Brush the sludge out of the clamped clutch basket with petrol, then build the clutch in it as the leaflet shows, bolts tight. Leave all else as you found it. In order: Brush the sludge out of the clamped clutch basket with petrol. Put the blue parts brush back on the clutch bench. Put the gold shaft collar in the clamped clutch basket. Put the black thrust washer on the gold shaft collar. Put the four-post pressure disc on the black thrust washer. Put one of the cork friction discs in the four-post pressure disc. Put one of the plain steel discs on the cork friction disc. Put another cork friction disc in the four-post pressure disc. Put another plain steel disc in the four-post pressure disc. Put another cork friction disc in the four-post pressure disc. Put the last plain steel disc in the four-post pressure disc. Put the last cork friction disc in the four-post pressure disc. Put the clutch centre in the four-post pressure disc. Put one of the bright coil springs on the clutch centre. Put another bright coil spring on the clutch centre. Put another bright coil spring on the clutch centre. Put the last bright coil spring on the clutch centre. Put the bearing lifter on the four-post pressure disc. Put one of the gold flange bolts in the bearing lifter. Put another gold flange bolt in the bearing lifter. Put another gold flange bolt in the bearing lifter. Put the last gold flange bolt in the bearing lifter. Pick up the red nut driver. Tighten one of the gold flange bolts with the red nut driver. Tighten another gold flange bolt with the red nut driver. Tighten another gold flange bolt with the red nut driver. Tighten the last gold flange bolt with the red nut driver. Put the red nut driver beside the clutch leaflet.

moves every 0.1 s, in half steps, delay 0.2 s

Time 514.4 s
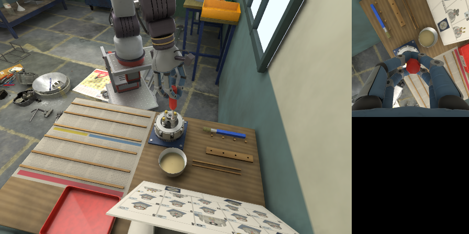C551 R500597352519597483439498421000t519496643i518505646m482512647r482497643e454500442

R508494493490522486500
Rt499525483r500534473
hold
R508494491487510485500
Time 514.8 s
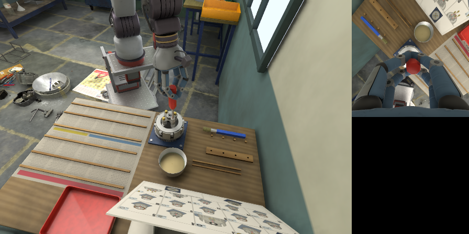C551 R500597352514597480422498438000t520496643i518505646m482511647r482500642e454499443

R508494491487522485500
R508494491485536486500
R510494491486550487500i500461467m500453464
R510494491484558488500
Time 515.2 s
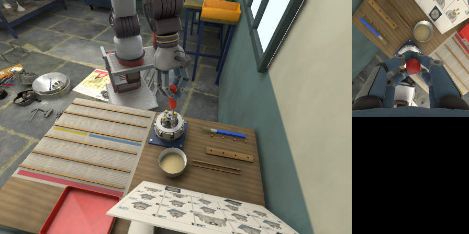C551 R500597353513597479419499442000t520496643i518504646m482512647r482501642e455499443

R506492492484542488500t499526483i500460466
Rr500530475
Rr500529476
hold
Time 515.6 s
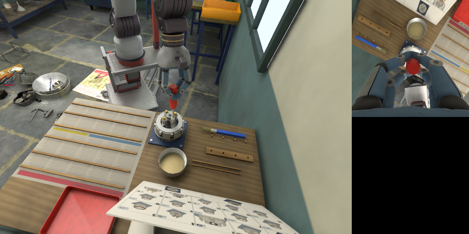C551 R501597353506597475405498468000t520496644i518504646m482512647r482504640e456499444

Ri500462467m500453465r500528477
Rt499518489i500471478m500462476r500519487
Rt499502498i500494493m500484492r500497500
Rt499489502i500511500m500502499r500480506
R502490491t499489503i500515501m500504500r500476507
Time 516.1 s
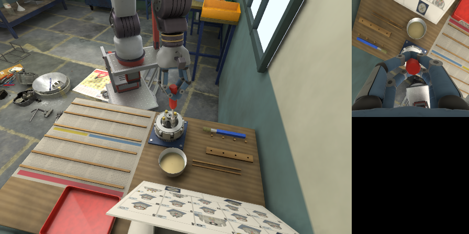C551 R501597353507597475405499469000t520495644i518504646m482513647r482505640e456499444

Ri500517501r500472509
Rt500496501i500515500m500502500r500469510
Ri500505500r500487503
Ri500499500r500501500
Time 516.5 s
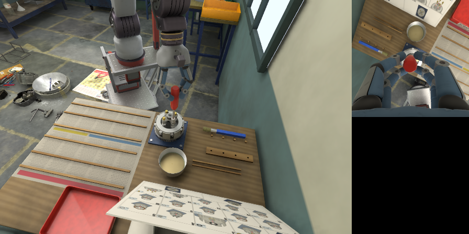C551 R501596351509595471404500471018t519483647i518517647m482516647r482483646e455499445

Rr500507499
R500500500500498500500i500497500
R500500500500482500500r500504499
R499502498500460500500
